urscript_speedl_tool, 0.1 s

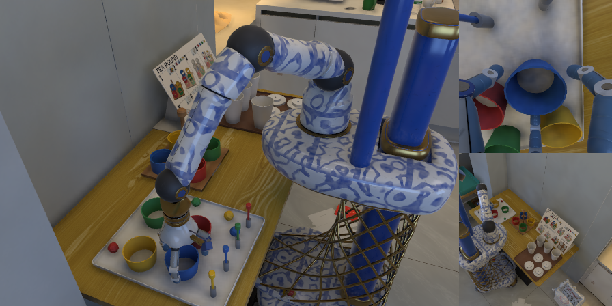R -131 782 597, -1 100 0, -93 0 -37, 101, tips 0 -59 147, 51 29 147, -51 29 147. Base. Camera 1558, -1 60 80, 100 1 0

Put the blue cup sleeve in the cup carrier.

speedl(in_tool([0.000, 0.000, 0.000, 0.00, 0.00, 0.00]), a=5)
rq_move(73)
set_thumb([0.000, 0.000, 0.000])
set_index([0.000, 0.000, 0.000])
set_middle([0.000, 0.000, 0.000])
set_base([0.000, 0.000, 0.00])
